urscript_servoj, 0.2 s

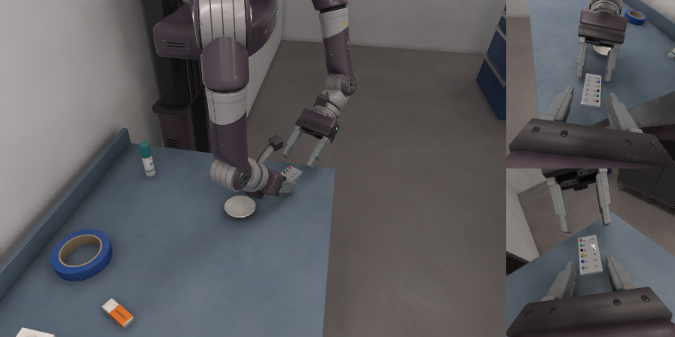R joints 72 63 42 72 42 52 3, 236 -353 20, 34 69 -64, 89 -45 -1, 56. L joints -47 71 31 56 -88 -49 -152, 275 -286 48, -36 -71 -60, -89 46 0, 62. Torso joints 874. Camera 324 -1043 622, -17 76 -63, 98 21 -1
servoj([1.2647, 1.1061, 0.7370, 1.2562, 0.7386, 0.9083, 0.0535]) # right
rq_move(102) # right
servoj([-0.8164, 1.2434, 0.5422, 0.9740, -1.5336, -0.8547, -2.6613]) # left
rq_move(87) # left
set_torso([0.874])

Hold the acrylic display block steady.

servoj([1.2662, 1.0753, 0.7425, 1.2806, 0.7370, 0.9090, 0.0540]) # right
servoj([-0.8204, 1.2623, 0.5378, 0.9592, -1.5297, -0.8529, -2.6614]) # left
